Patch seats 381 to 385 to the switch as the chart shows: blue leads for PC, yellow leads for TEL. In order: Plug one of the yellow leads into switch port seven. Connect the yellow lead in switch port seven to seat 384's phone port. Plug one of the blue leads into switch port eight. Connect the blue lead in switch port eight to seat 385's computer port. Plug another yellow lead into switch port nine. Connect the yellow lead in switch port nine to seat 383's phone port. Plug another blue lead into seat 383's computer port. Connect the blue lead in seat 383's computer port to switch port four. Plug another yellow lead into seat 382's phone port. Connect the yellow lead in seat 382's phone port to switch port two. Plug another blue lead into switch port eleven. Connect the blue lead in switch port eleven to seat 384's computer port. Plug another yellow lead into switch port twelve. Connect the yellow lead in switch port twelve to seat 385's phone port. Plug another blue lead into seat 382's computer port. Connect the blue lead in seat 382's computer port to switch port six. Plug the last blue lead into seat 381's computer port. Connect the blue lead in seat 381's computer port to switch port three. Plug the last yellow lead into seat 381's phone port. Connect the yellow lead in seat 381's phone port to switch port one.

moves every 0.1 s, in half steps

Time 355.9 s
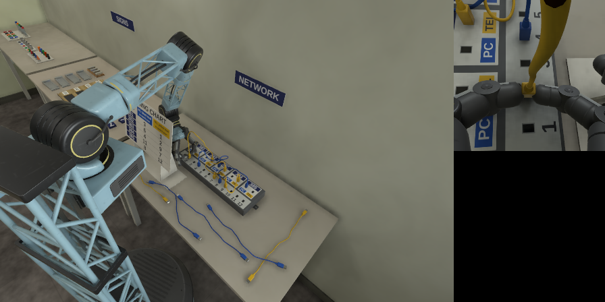C543 R466746495543571445425494434008t500482657i530581681m500513659r470603674e468596486

R500510500
hold
R503508499
hold
R500508500
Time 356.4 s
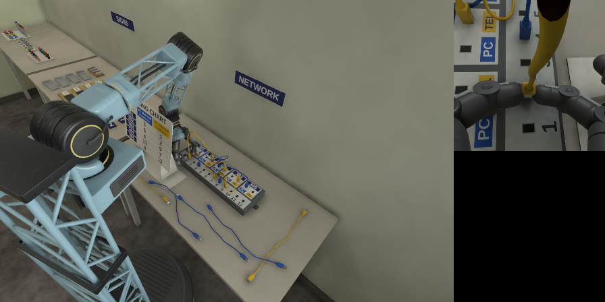C543 R466746495543571445425494434008t500482657i530581681m500513659r470603674e468597486

R500506500
R500504500
R500502500
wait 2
Rt500499509i500498499m500508502r500504498
Rt500502509i500495500r500506496
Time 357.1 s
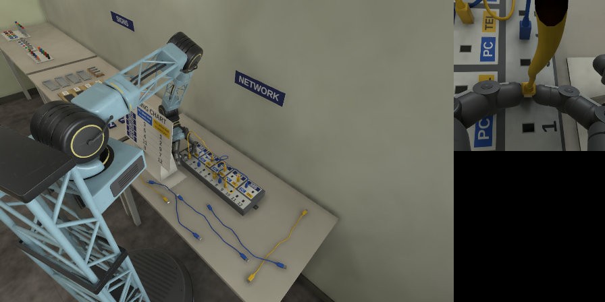C543 R466746495543571445425494434009t500482658i530580681m500514659r470603673e468597486

R501502498t500505508i500495500m500512506r500500499
Rt500501508i500493501m500513505r500495503
Rt500497507i500493500m500511504r500491505
R501500498t500492505i500494500m500507504r500490505
Rt500484503i500495500r500495502
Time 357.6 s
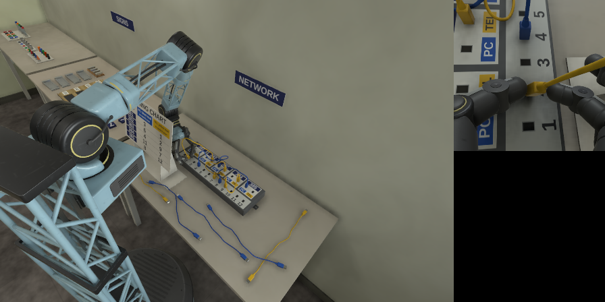C543 R465746496543571445425494434022t500485670i530570681m500530666r470598676e468596486

Rt500475506i500494500m500502503r500496501
Rt500471508m500502503r500496501
Rt500471507i500495499m500501502r500494502
Rt500472505i500496499r500493502
Rt500474504i500496499r500493502
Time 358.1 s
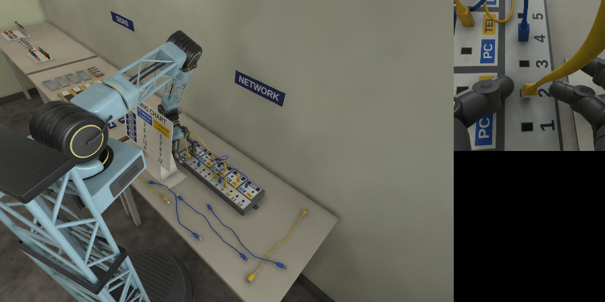C543 R465745495544571445425495434042t500468673i530563680m500533670r470590678e467596486

Rt500480505i500495499r500494502
Rt500489505i500495499r500494501
R504510500t500497505i500495499r500494501
R505506499496500502500t500502505i500496499
R505500499496498500500t500505505r500495501
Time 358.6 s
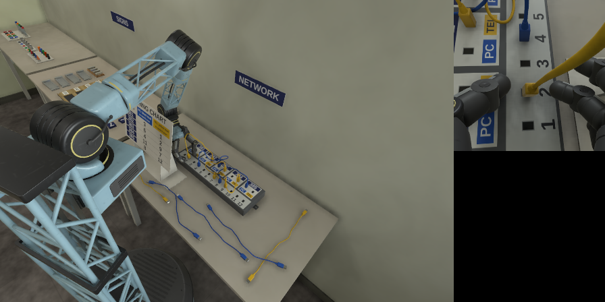C543 R465744496545571445425496434043t500466676i530556679m500533670r470580680e466595486

R504492498495498497500t500506503r500495500
R503484499494498494500t500505501
R501480503492496490500t500501498r500496500e480504511
R497482505493496489500t500497497m500500501e477504512
R496486507493496489500m500496502e477508512
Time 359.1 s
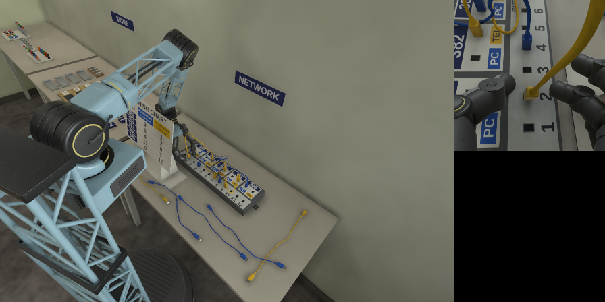C543 R465741496551565443427498432039t500471678i530555678m500533670r470575681e462595488

R497490505m500494502e483506509
Rt500498499m500494502
R500500500m500495502
Rm500498503
Rm500500503
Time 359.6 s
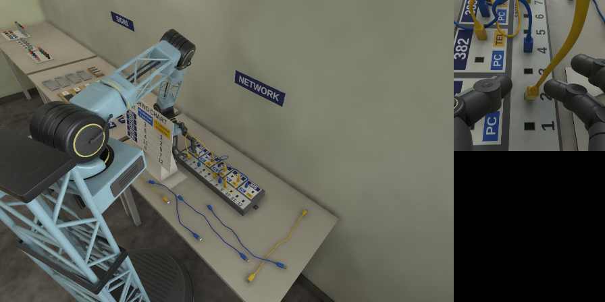C543 R465739497553562442427499431036t500468676i530555678m500527674r470575681e460596490

R500500500m500502503
Rm500503503
R500496500498500499500m500503502
R498494499
R498494499
R498496499
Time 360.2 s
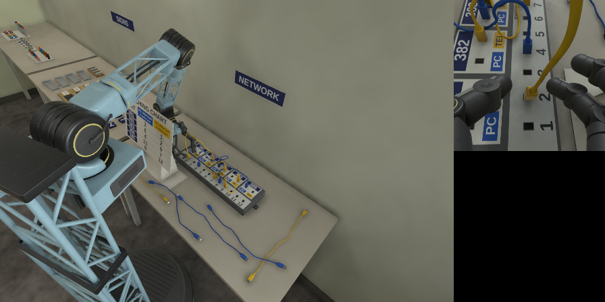C543 R465738497554561442427498431040t500467676i530555678m500530678r470575681e460595490

hold
hold
Rt500514500m500492501r500498499
Rt500522495m500485496r500493500
Rt500526490m500485496r500493500
Rt500526488m500485495r500492500
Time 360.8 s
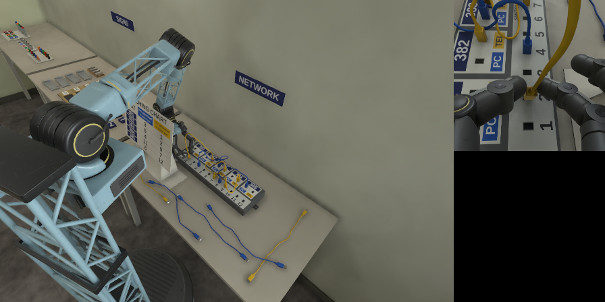C543 R465738497554561442427498431005t500488671i530555678m500517675r470569680e460595490

Rt500522489m500486494r500493500
Rt500519490m500486494r500494500
Rt500519490r500494499
Rr500495499
Rm500483493r500495499
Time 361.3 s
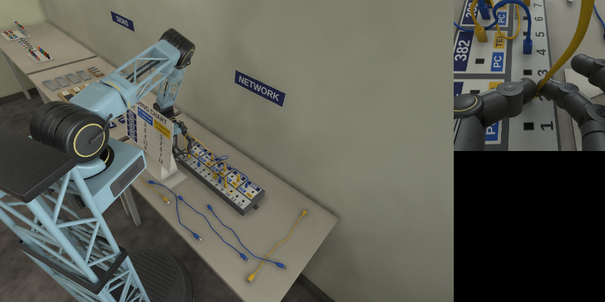C543 R465738497554561442427498431000t500497668i530555678m500519675r470559679e460595490

R498498499r500495499
hold
hold
R498504499
R500510500
R500514500
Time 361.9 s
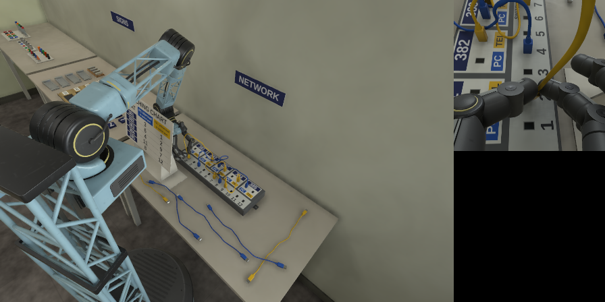C543 R465739497554561442427499431000t500498668i530555678m500520675r470555679e460596490

R499520497
R499522497500500500500
R499524495
hold
hold
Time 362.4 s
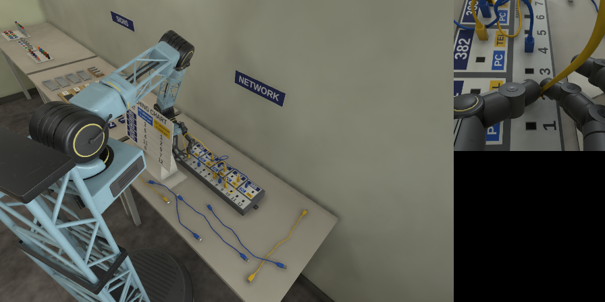C543 R465740497554561441427498432000t500500665i530555678m500522676r470555679e459597490

hold
R497526494
R497530494
R497530494
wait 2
R495520493
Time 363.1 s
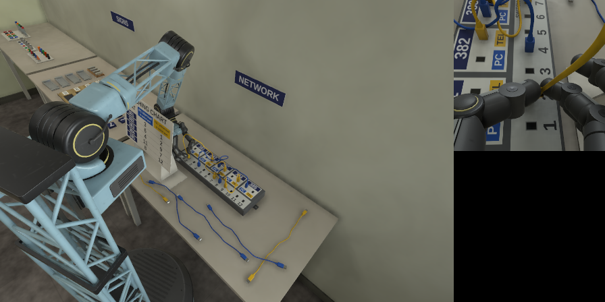C543 R465740498553561441427498432000t500500665i530555678m500523675r470555679e459598490

R494510494
R496504495
R496498495
R496498495
hold
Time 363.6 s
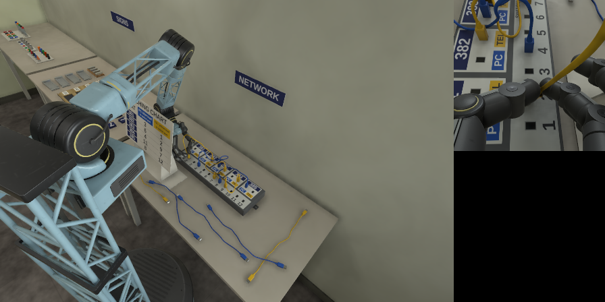C543 R465739497553561442427498431000t500500666i530555678m500522676r470555679e459596490

Rt500512493
hold
R498500496t500492502m500506500
Rt500488501m500508499
Rt500490498m500507498
Rt500490497m500508499
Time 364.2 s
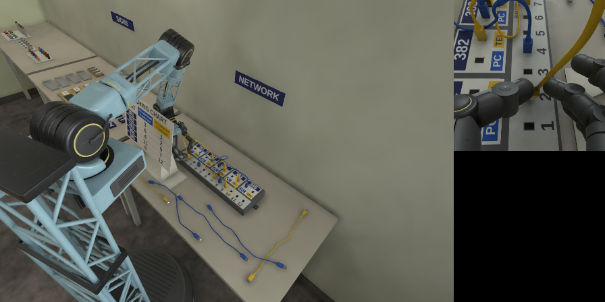C543 R465739497554561442427498431013t500491667i530555678m500527675r470555679e459596490

Rt500482504m500503501
Rt500482508m500500502
Rt500487508m500498502
Rt500491506m500498502
Rt500495504
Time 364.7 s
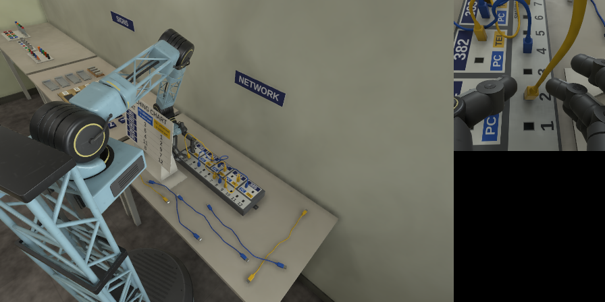C543 R465739497554561442427498431033t500473673i530555678m500529677r470555679e459596490

hold
hold
R500496500t500499501
R500492500
R500492500
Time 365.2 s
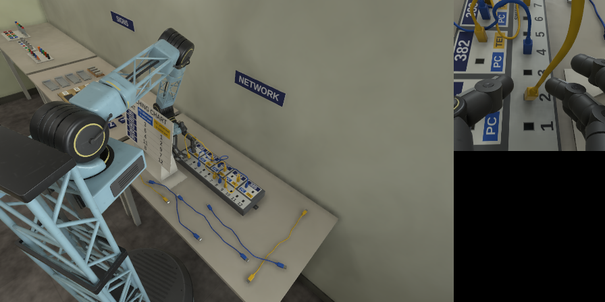C543 R465738497554561442427498431037t500469676i530555678m500529678r470555679e459595490

R498494499
hold
R500498500
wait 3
R499502502
R500502500
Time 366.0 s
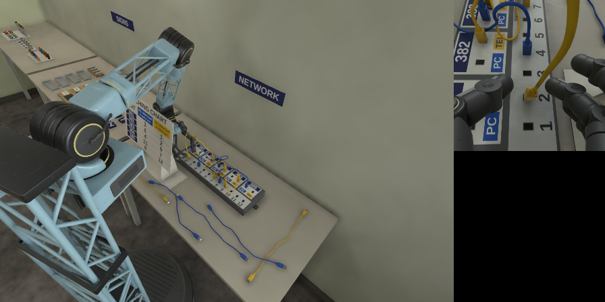C543 R465738497554561442427498431037t500469676i530555678m500529678r470555679e459594490

R500502500
hold
hold
hold
Rt500516499m500491500
Rt500526490m500485495
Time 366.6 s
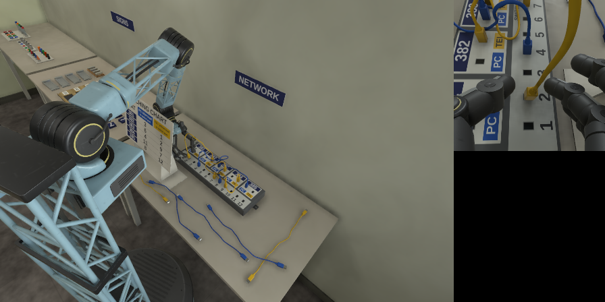C543 R465738497554561442427498431027t500475676i530555678m500525678r470555679e459595490

Rt500526489m500485495
Rt500524488m500485495
Rt500520490m500486494
Rt500518491
Rm500485493
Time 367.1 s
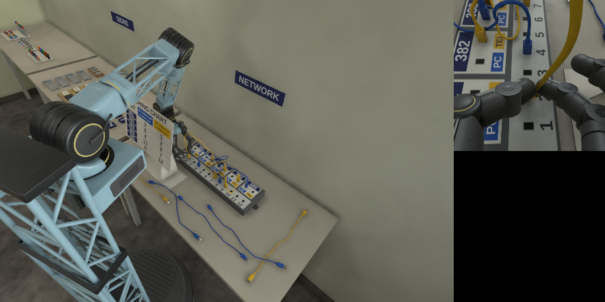C543 R465738497554561442427499431000t500496668i530555678m500518675r470555679e459595490

Rt500515492
Rm500483493
Rm500482493
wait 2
R500504500
R500510500
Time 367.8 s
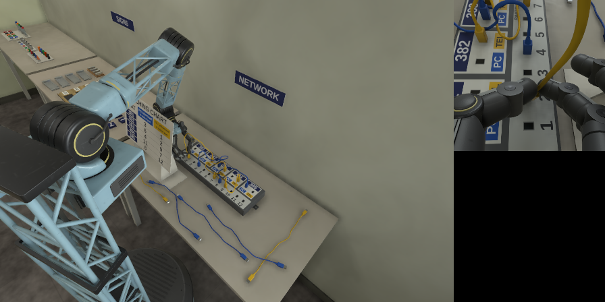C543 R465738497554561442427499431000t500497668i530555678m500519675r470555679e459595490

R500516500e504518500
R501520498
R502522497
R500524496
R498524496
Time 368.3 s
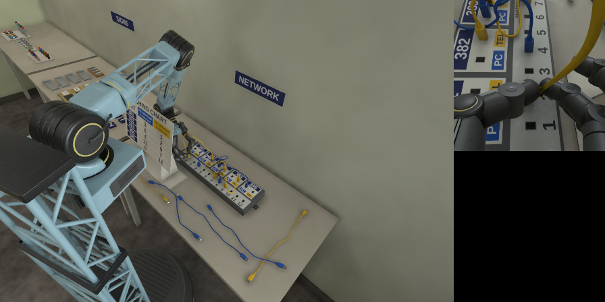C543 R465740497554561441427498432000t500500666i530555678m500522676r470555679e459597490

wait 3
R499524495
R499526495
hold
hold
R499518495
R497508494
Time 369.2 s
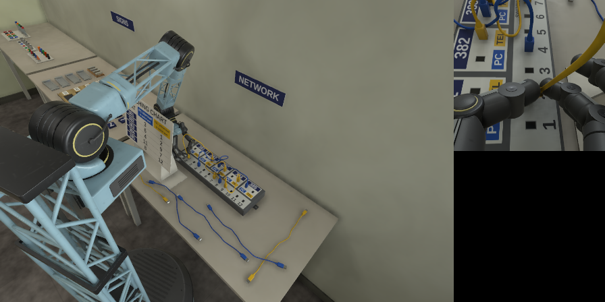C543 R465740498553561441427498432000t500500665i530555678m500522676r470555679e459597490

R498502496
R498498496
R498498496
hold
hold
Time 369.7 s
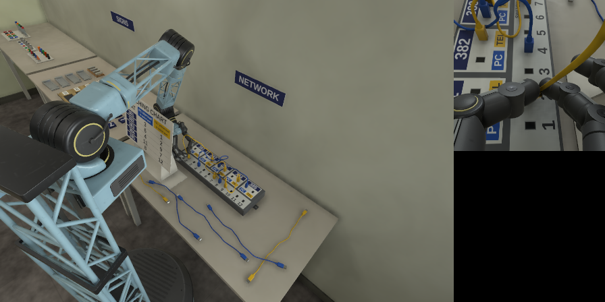C543 R465739497554561442427498431000t500499666i530555678m500521676r470555679e459596490

R498500496t500491502m500506499
Rt500487501m500508499
Rt500490498m500507498
Rt500490497m500509500
Rt500481505m500503502
